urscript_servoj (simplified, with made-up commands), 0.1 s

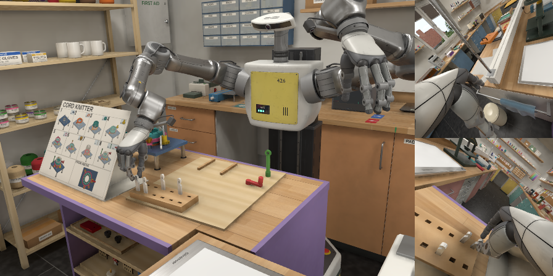R joints 103 47 -110 71 -94 42 -124, 789 -152 932, 5 0 -100, 100 -2 5, 3, tips 16 36 135, 17 65 135, 7 47 80, -11 43 71. L joints 90 77 -60 94 69 -102 74, 681 465 1195, 0 0 -100, -72 -69 0, 104, tips 9 10 133, 25 -112 135, 7 -113 135, -11 -113 131. Torso joints 632. Base. Camera 1480 651 1362, -77 -57 -30, -58 81 -5
right: servoj([1.8046, 0.8145, -1.9188, 1.2454, -1.6490, 0.7378, -2.1629])
right: rq_move(247)
right: set_thumb([0.016, 0.036, 0.135])
right: set_index([0.017, 0.065, 0.135])
right: set_middle([0.007, 0.047, 0.080])
right: set_ring([-0.011, 0.043, 0.071])
left: servoj([1.5702, 1.3439, -1.0556, 1.6384, 1.2055, -1.7777, 1.2976])
left: rq_move(0)
left: set_thumb([0.009, 0.010, 0.133])
left: set_index([0.025, -0.112, 0.135])
left: set_middle([0.007, -0.113, 0.135])
left: set_ring([-0.011, -0.113, 0.131])
set_torso([0.632])
set_base([0.000, 0.000, 0.0000])

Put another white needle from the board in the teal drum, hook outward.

right: rq_move(255)
right: set_thumb([0.017, 0.041, 0.135])
right: set_index([0.017, 0.063, 0.136])
set_base([0.000, 0.000, -0.0004])
